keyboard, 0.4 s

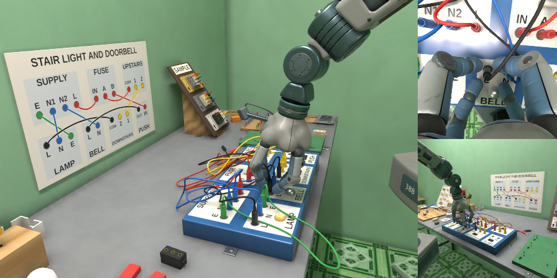R 125 323 620, -22 97 8, 88 16 44, 41, tips 0 -23 157, 24 0 158, 0 38 161, -23 0 158. Base. Camera 396, -2 33 94, 100 5 0

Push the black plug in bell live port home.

> a3 r1 w2 k3 q6 l12 x19 thumb 0 5 -1 index -8 0 -3 middle 0 -15 -5 ring 8 0 -3
